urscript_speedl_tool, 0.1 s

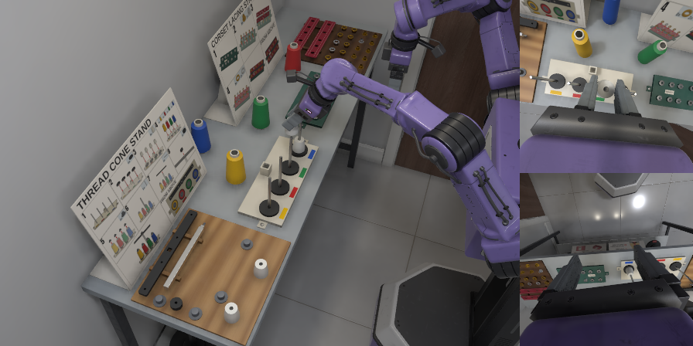R 356 872 1096, 0 100 0, -29 0 -96, 94. L 80 928 1014, -50 84 20, 38 0 93, 32. Base. Camera 1131, 0 75 66, 100 0 0

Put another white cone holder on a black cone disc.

speedl(in_tool([0.000, 0.000, 0.000, 0.00, 0.00, 0.00]), a=5) # right
rq_move(0) # right
speedl(in_tool([0.000, 0.000, 0.000, 0.00, 0.00, 0.00]), a=5) # left
rq_move(181) # left
set_base([0.000, 0.000, 0.00])
